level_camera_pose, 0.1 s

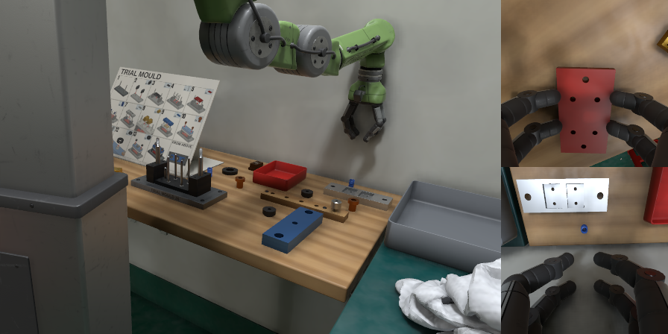R 323 231 1038, 5 99 9, -86 -1 52, 21, tips 18 -19 147, 18 18 146, -18 19 147, -18 -18 146. L -468 383 1053, 0 100 0, 44 0 -90, 49, tips 18 33 133, 18 -32 133, -18 -32 133, -18 33 133. Base. Camera 388, 2 32 95, 100 -7 0
R581558509505599509414499552021t500500500i500500500m500500500r500500500 L383596513500600500544500410049t500500500i500500500m500500500r500500500 B500500500

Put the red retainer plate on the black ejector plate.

R581558510505599509414499552022i500500501r500500501 L383592513500600500544500410034t500480492i500528488m500528488r500471488
